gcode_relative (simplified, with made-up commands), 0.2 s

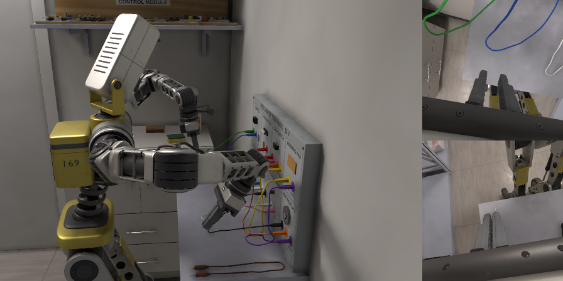R 291 -302 144, -58 5 -81, 8 100 0, 3. L 355 181 179, 19 -3 -98, -12 -99 1, 20. Base. Camera 93 -1163 685, 22 92 -32, 97 -23 1

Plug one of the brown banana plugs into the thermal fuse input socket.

T1 G91 G1 X-0.4 Y0.1 Z-46.1 A0.1 B-0.2 C-0.1 S6.3
T2 G91 G1 X0.1 Y0.1 Z-23.3
